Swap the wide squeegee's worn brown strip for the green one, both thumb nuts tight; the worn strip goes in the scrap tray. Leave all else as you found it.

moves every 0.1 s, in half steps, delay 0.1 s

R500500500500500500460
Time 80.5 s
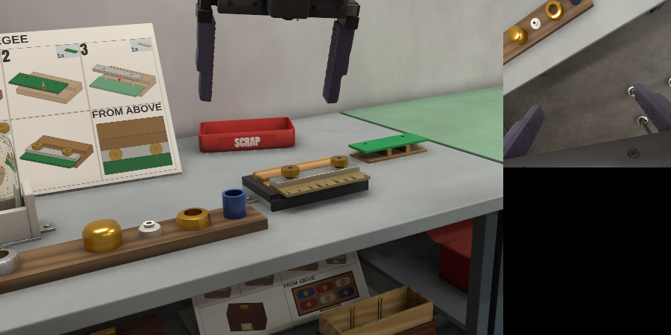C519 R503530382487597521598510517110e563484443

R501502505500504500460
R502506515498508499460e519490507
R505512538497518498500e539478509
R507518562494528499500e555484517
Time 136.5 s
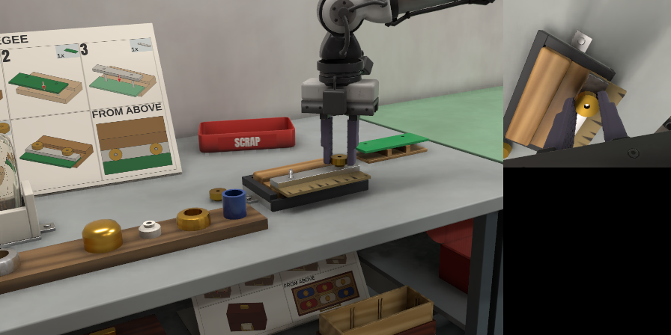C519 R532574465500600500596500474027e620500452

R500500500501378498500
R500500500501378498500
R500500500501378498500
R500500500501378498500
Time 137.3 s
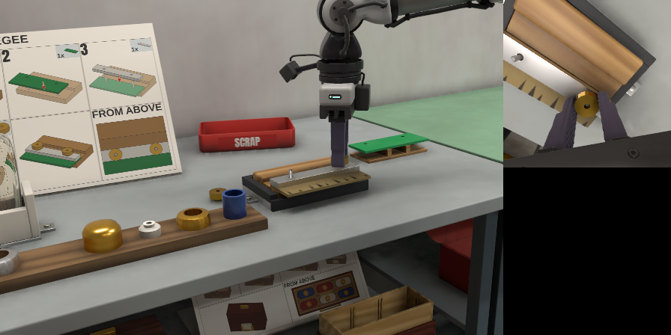C519 R532574465500600500506500600027e621503453

R500500500500380500500
R500500500500378500500
R500500500500378500500
R500500500502378501500
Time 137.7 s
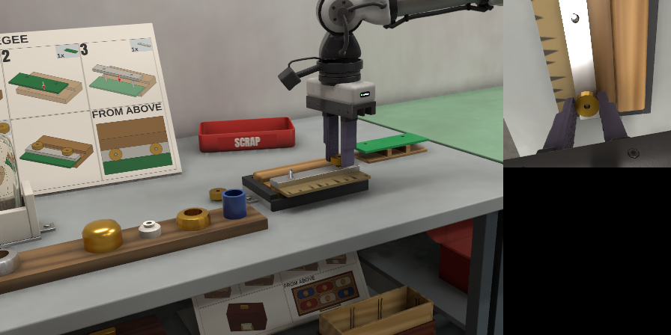C519 R532574465500600499430501571027e621504453

R500500500502378501500
R500500500500378500500
R500500500500378500500
R500500500500378500500
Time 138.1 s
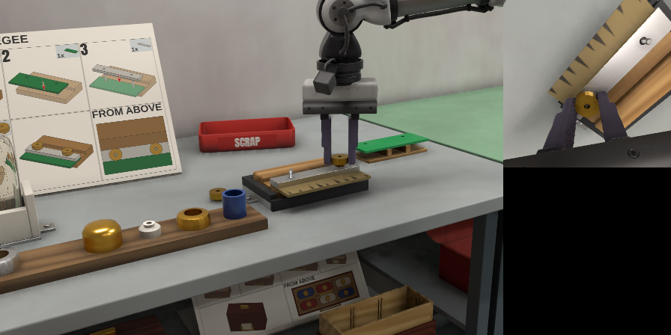C519 R532574465500600500400500506027e621504453

R500500500500378500500
R500500500500378500500
R500500500500386500510
R500500500500424500500
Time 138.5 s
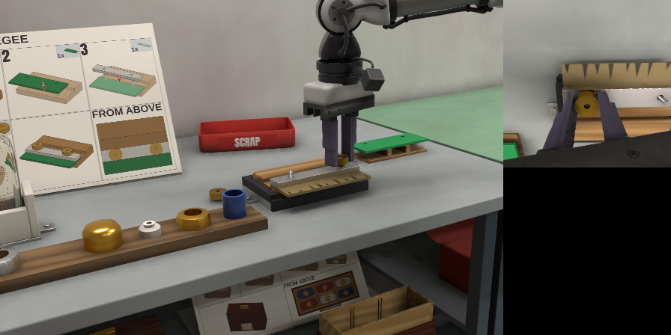C519 R532574465500600500429500430027e621505453

hold
hold
hold
hold
R500500500500546500500
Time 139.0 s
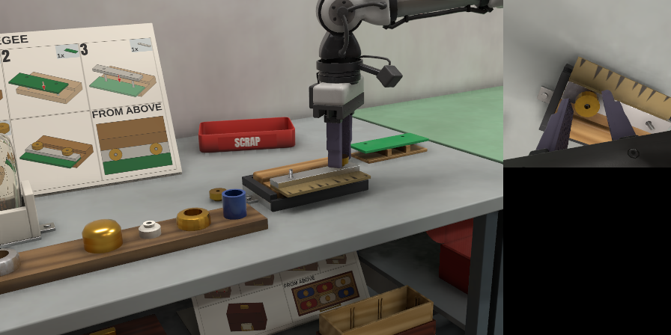C519 R532574465500600500456500410037e621505453

R500500500500592500500
R500500500500620500500e500500500
R500500500500622500500
R500500500500622500500
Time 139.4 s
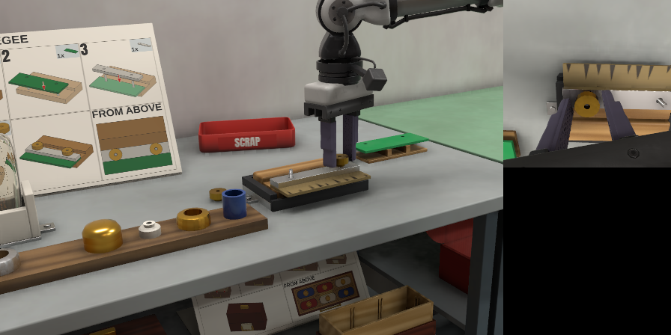C519 R532574465500600500418500443037e621504453

R500500500502622501500
R500500500502622501500e500500500
R500500500500622500500
R500500500499622502500
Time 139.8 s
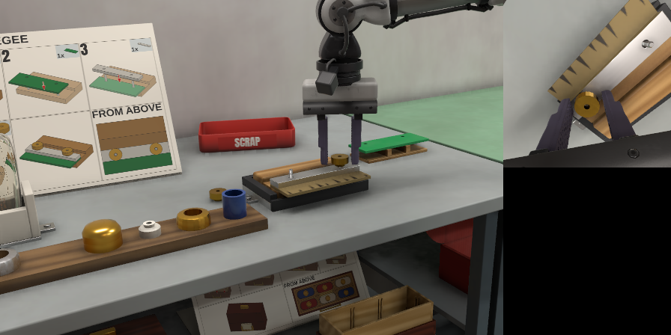C519 R532574465500600500406500533037e621504453

R500500500499620502500
R500498500500620500500
R500500500500622500500
R500500500500622500500e497500501
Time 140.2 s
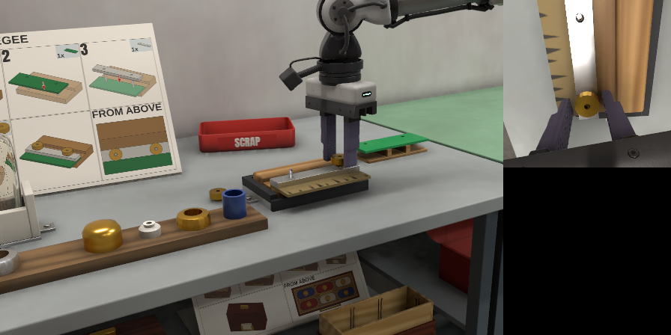C519 R532574465500600500461500592037e620503453

R500500500500622500500
R500500500500622500500
R500500500502622501500
R500500500502622501500
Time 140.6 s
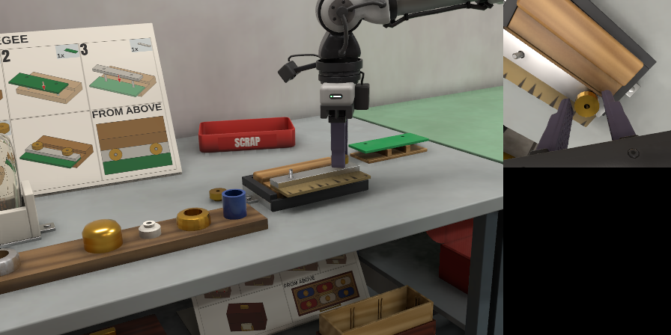C519 R532574465500600500533500594037e620502453

R500500500500622500500
R500500500499622502500
R500500500499620502500
R500500500500620500500e500500500
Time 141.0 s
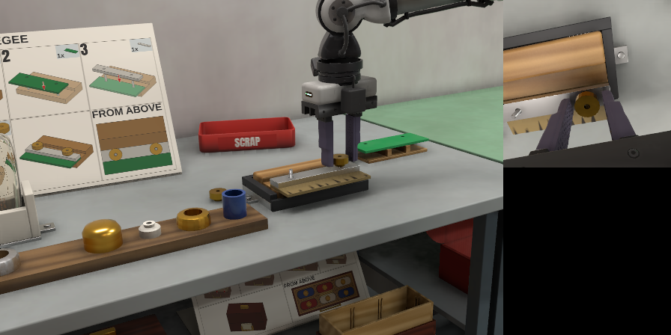C519 R532574465500600500596500529037e620500452

R500500500500622500500
R500500500500622500500
R501500498500622500500
R500500500500622500500
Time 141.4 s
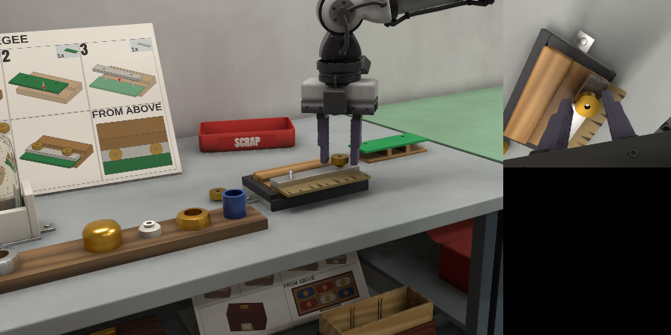C519 R532574465500600500586500448037e620500452

R498500499499614502500
R500500500500574500500
R500500500500532500500
R500500500
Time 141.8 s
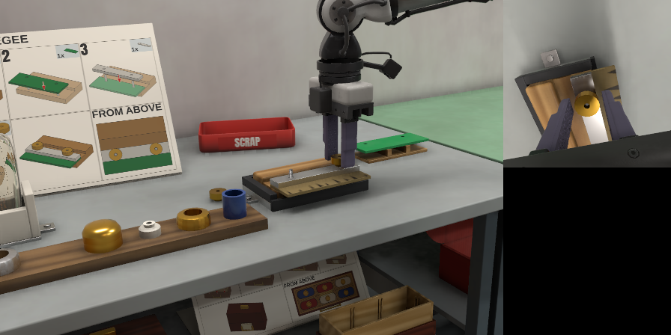C519 R532574465500600500538500407037e620498452

R500500500500500500479
hold
hold
hold
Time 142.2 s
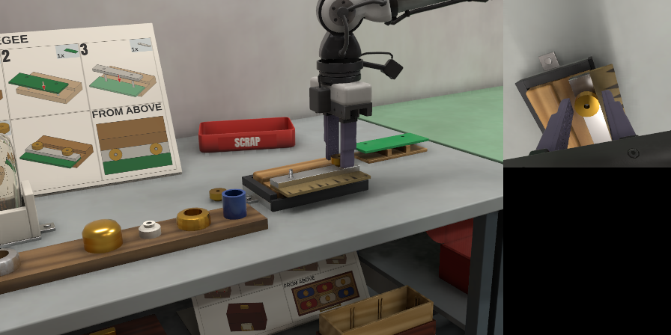C519 R532574465500600500537500407027e620498452

hold
hold
R500500500500492500500
R500500500500454500500
R500500500500410500500
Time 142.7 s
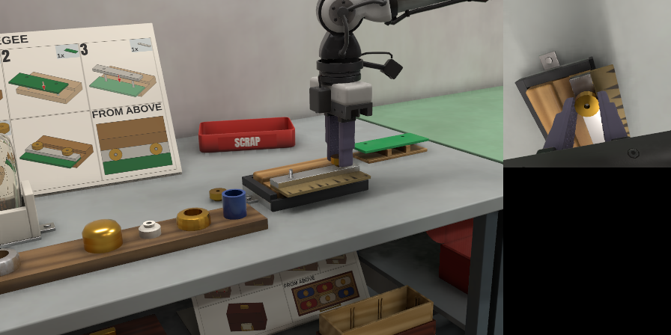C519 R532574465500600500541500409027e620498452

R500500500500384500500
R500500500500380500500
R500500500500378500500
R500500500500378500500e502514501
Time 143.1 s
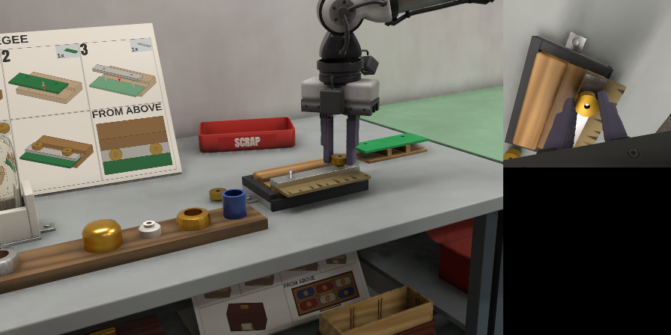C519 R532574465500600500593500463026e620499452

R500500500501378498500
R500500500501378498500
R500500500501378498500
R500500500501378498500
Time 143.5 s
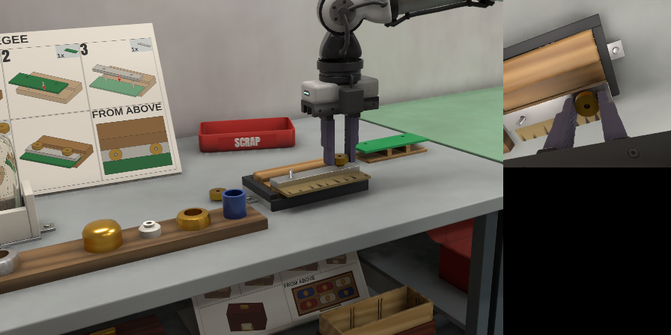C519 R532574465500600500589500545026e621501453

R500500500501378498500
R500500500501378498500
R500500500501378498500
R500500500500378500500
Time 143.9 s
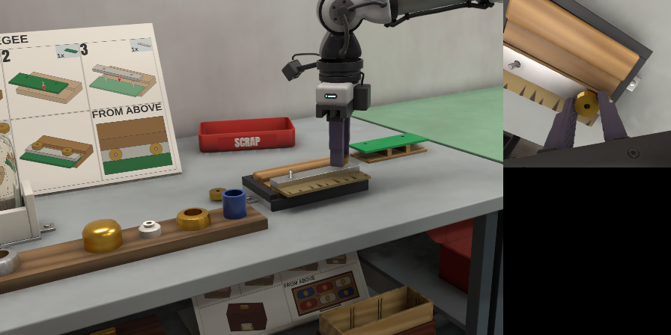C519 R532574465500600500516500599026e621502453

R500500500500378500500
R500500500500378500500
R500500500502378501500
R500500500502378501500
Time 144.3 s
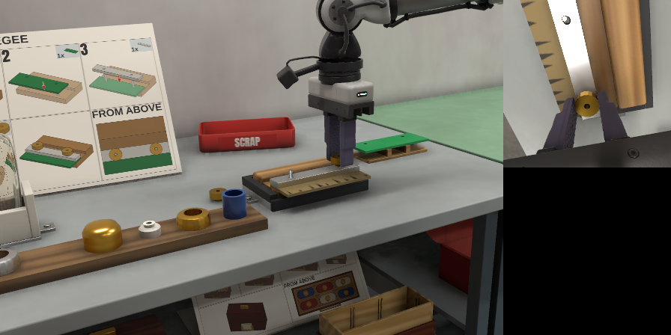C519 R532574465500600499446500584026e620503453

R500500500500378500500e502512501
R500500500500378500500
R500500500500380500500
R500500500500380500500
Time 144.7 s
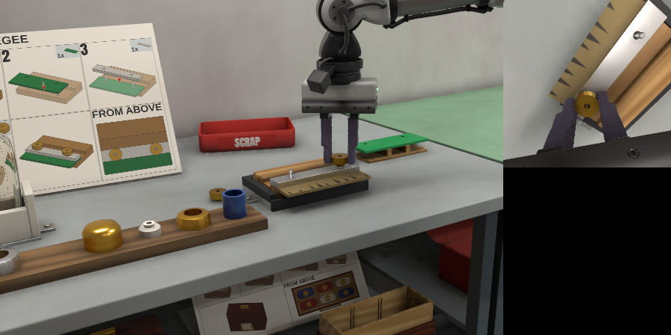C519 R532574465500600500401500516026e621504453

R500500500500378500500
R500500500500378500500
R500500500500378500500
R500500500500386500510
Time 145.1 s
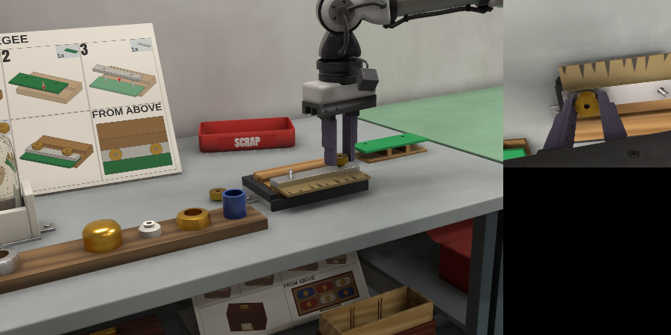C519 R532574465500600500429500430026e621504453

R500500500500424500500
hold
R500500500500494500500
hold
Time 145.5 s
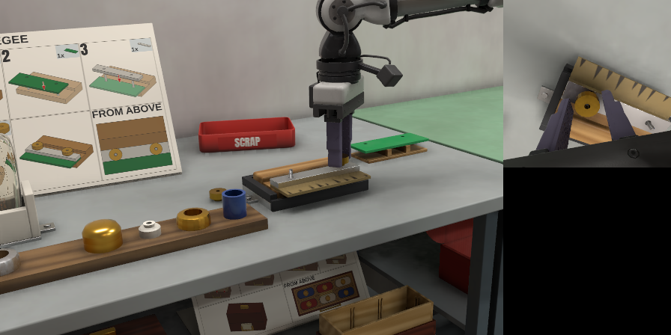C519 R532574465500600500456500410036e621504453

hold
R500500500500548500500
R500500500500594500500e500504500
R500500500500620500500
R500500500500620500500
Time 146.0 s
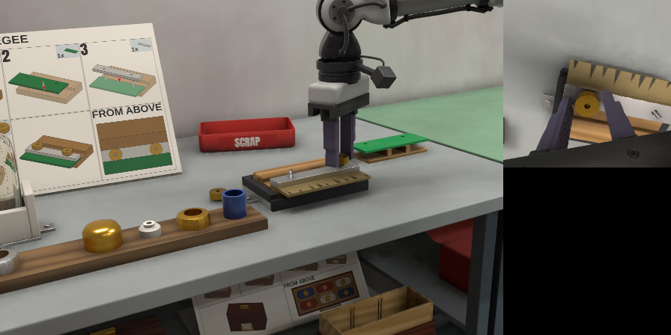C519 R532574465500600500424500435036e621505453

R500500500500622500500
R500500500500622500500
R500500500502622501500
R500500500502622501500
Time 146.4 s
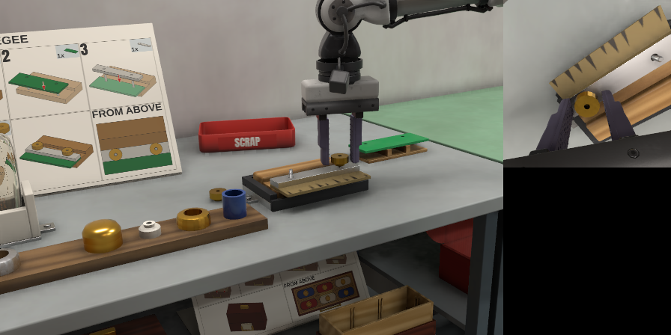C519 R532574465500600500400500502036e620504453

R500500500499622502500e500502500
R500500500499622502500
R500500500500622500500
R500500500500620500500
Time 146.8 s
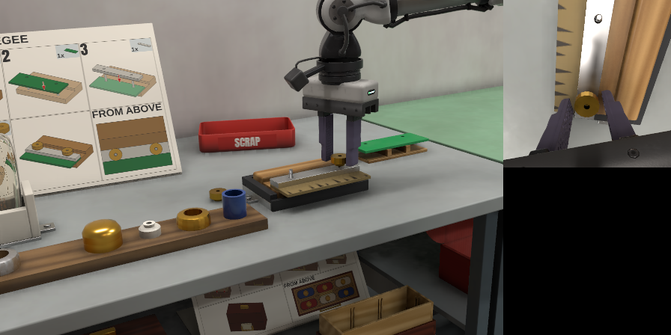C519 R532574465500600500435500576036e621504453

R500498500500620500500
R502500501500622500500
R500500500500622500500e500500500
R500500500500622500500
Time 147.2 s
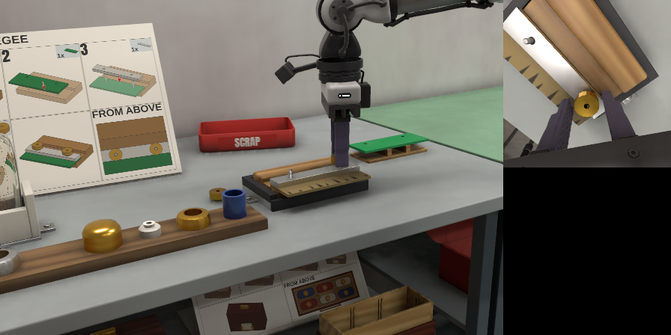C519 R532574465500600500512500599036e620502453

R500500500500622500500
R500500500502622501500
R498500499502622501500
R500500500500622500500
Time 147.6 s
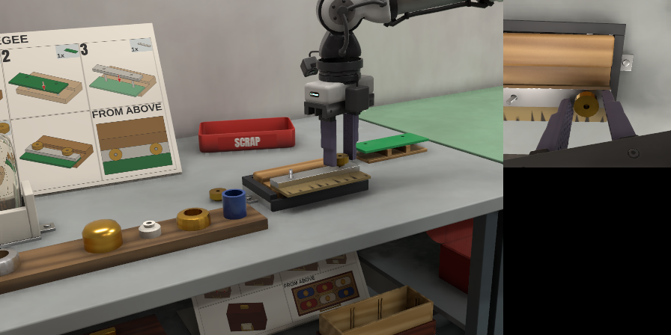C519 R532574465500600500582500557036e620501453

R500500500499622502500
R500500500499620502500e503500499
R500500500500620500500
R500500500500622500500
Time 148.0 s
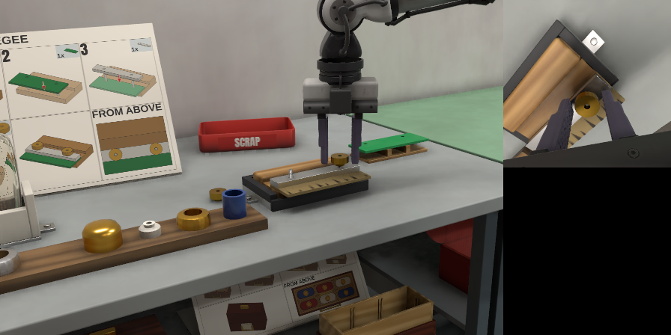C519 R532574465500600500597500477036e620500452

R500500500500622500500
R501500498500614500500
R500500500500576500500
hold
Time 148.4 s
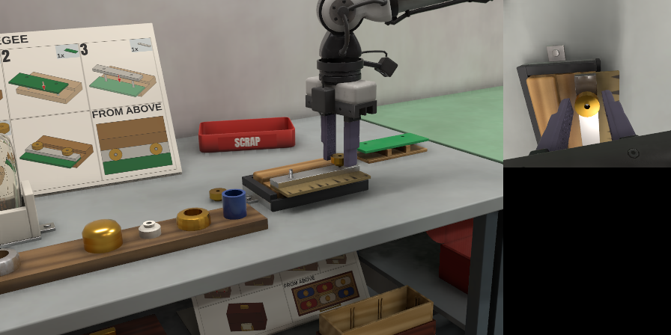C519 R532574465500600500543500410036e620498452

hold
R500500500500500500479
hold
hold
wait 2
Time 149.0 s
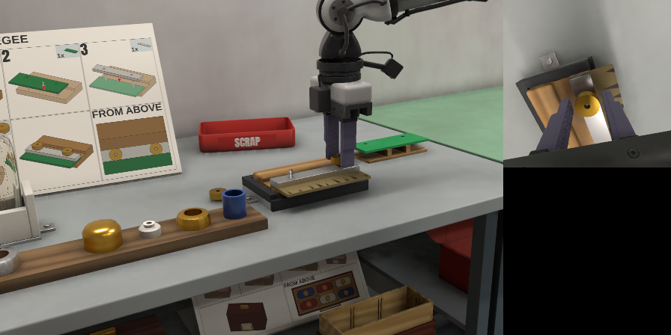C519 R532574465500600500537500407036e620498452

hold
R500500500500492500500
R500500500500454500500
R500500500500410500500
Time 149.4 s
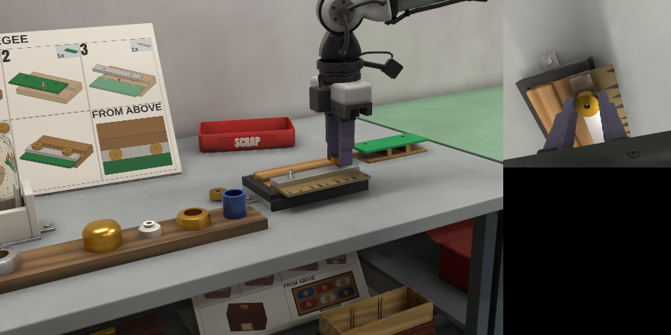C519 R532574465500600500541500409026e620498452

R500500500500384500500
R500500500500378500500
R500500500500378500500e502514501
R500500500501378498500
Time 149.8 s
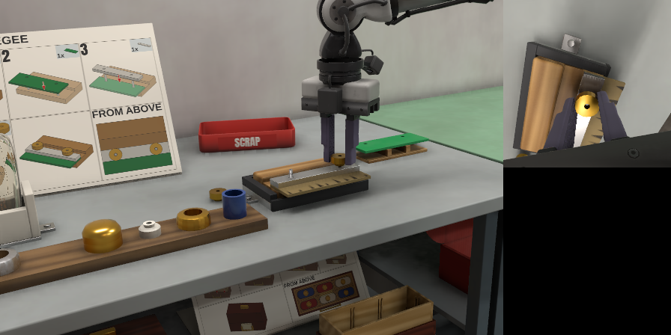C519 R532574465500600500593500464026e620500452

R500500500501378498500
R500500500501378498500
R500500500501378498500
R500500500501378498500
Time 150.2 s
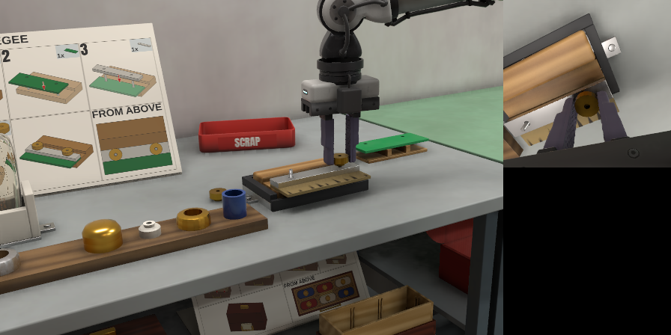C519 R532574465500600500594500535026e621501453

R500500500501378498500
R500500500501378498500
R500500500501378498500
R500500500501378498500e502512501
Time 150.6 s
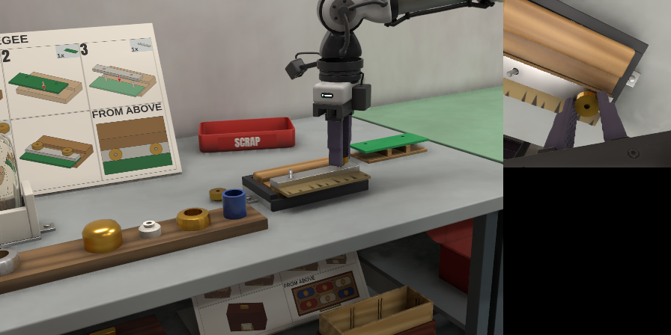C519 R532574465500600500536501593026e621502453

R500500500501378498500
R500500500500378500500
R500500500500378500500
R500500500500380500500
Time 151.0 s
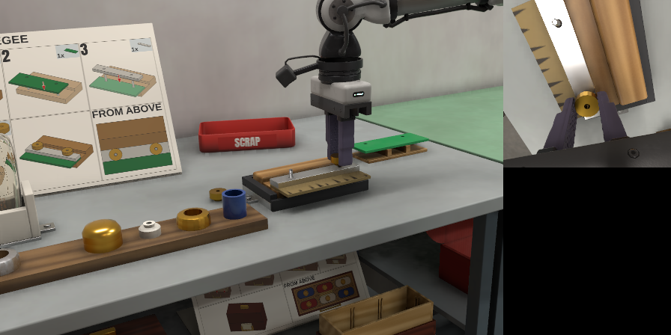C519 R532574465500600499446500584026e621504453

R500500500502380501500
R500500500500378500500
R500500500500378500500
R500500500500378500500
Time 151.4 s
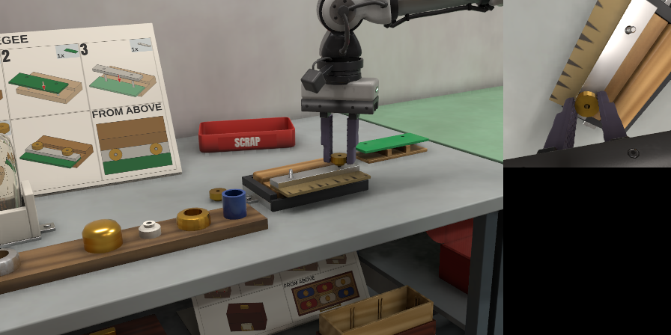C519 R532574465500600500401500516026e621504453

R500498500500378500500
R500498500501378498500
R500496500501378498500e497506501
R500496500500386500500
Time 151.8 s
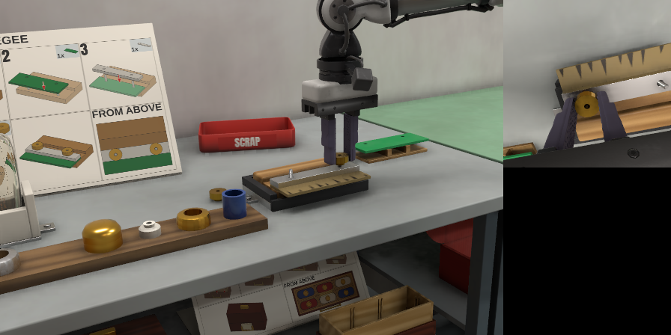C519 R532573465500600500416500446026e621504453

R500498500500426500500
R502498501500468500500
hold
hold
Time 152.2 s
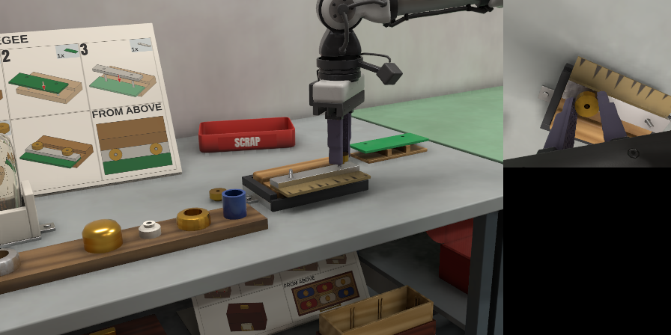C519 R532573465500600500456500410026e621505453

R500500500
R500494500
R500484500
R503472499500514500500
R507466500500536500500
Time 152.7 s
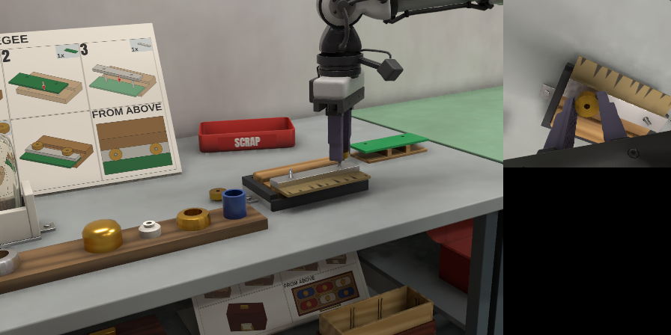C519 R532570465500600500454500411026e621503453

R528470503500564500500
R556480508500586500500
R578494509500602500500
R583506510500608500500
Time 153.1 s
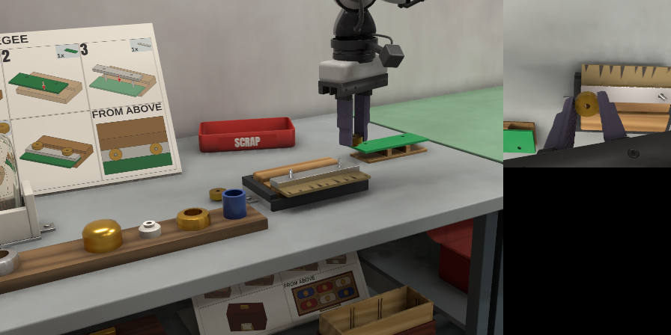C519 R542566466500600500414500448026e630500450

R574520509500610500500
R557536506500612500500
R537554504500610500500
R518568501500604500500
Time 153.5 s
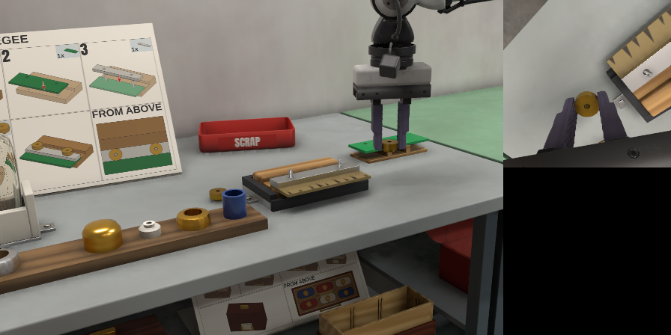C519 R553571467500600500401500513026e639500446

R506568501500590500500e501540503
R500556500500570500500
R500536500500546500500
R500520500
